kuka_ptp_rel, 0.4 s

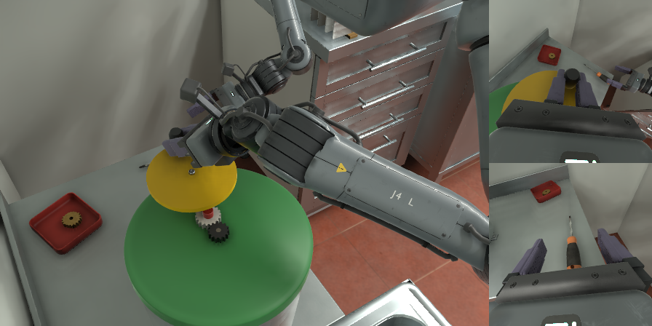R joints -43 29 -51 96 70 6 -148, 151 -264 86, 88 -23 -42, -25 -97 1, 94. L joints 30 44 -55 132 -46 -26 -118, 346 -21 339, 23 -77 -59, -96 -28 0, 23. Torso joints 471. Base. Camera 619 501 920, -42 -53 -74, -78 62 0

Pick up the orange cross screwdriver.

L: PTP_REL {A1 -1.18, A2 0.06, A3 -0.40, A4 -0.98, A5 1.45, A6 0.12, A7 -2.22}
L: GRIP(0.0)
